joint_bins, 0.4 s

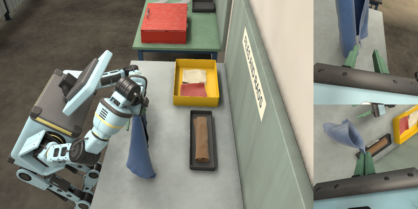R joints 157 27 -67 59 114 -112 -120, 534 -173 402, 16 43 -89, 13 88 45, 2. L joints 121 33 -71 113 107 -44 -13, 454 -60 174, 0 -90 -44, -100 -1 1, 37. Torso joints 302. Base. Camera 706 -1137 1276, -9 75 -65, 100 9 -3

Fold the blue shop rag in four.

128 128 128 128 128 128 128 0 128 128 128 128 128 128 128 85 128 128 128 128
